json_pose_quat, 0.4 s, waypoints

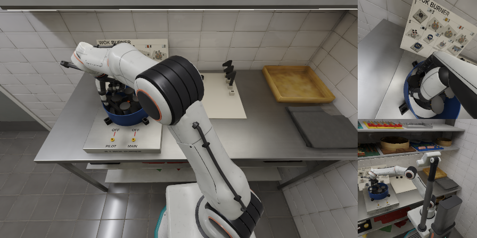R 615 448 139, -18 20 -96, 94 -26 -23, 31, tips 21 30 177, 22 102 178, 9 63 89, -14 60 80, -31 59 72. Base. Camera 16 151 711, 60 -6 -80, -10 -100 0
{"arm": {"position": [0.615, 0.448, 0.139], "rotation": [0.136, -0.794, -0.593, 0.010], "gripper": 0.031, "thumb": [0.021, 0.030, 0.177], "index": [0.022, 0.102, 0.178], "middle": [0.009, 0.063, 0.089], "ring": [-0.014, 0.060, 0.080], "little": [-0.031, 0.059, 0.072]}, "base": [0.000, 0.000, 0.000]}

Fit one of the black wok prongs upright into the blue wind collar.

{"arm": {"position": [0.610, 0.452, 0.151], "rotation": [0.152, -0.785, -0.600, 0.018], "gripper": 0.017, "thumb": [0.023, 0.049, 0.173], "index": [0.024, 0.084, 0.174], "ring": [-0.015, 0.061, 0.080], "little": [-0.030, 0.059, 0.073]}}
